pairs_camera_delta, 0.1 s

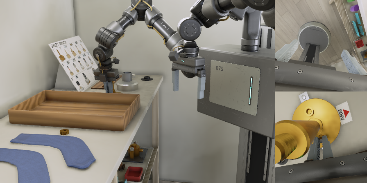R -139 3 1570, 10 89 45, 93 8 -35, 9. L 170 -2 1086, 2 96 27, -57 -21 79, 110. Base. Camera 468, -2 -96 -27

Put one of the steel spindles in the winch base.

R: position x=+0 y=+0 z=+0 grip=+10 | L: position x=+0 y=+0 z=+0 | base forward=+0 left=+0 turn_left=+0.0
